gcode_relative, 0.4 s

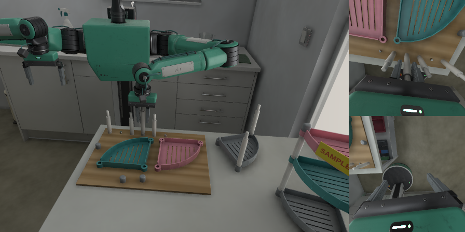R 434 -252 235, 0 0 -100, 0 -100 0, 110. L 493 131 92, 1 -1 -100, -13 -99 0, 28. Base. Camera 1355 165 631, -85 10 -52, 9 99 5

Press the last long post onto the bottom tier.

T2 G91 G1 X0.0 Y-0.4 Z5.7 A0.0 B0.0 C0.0 S0.0
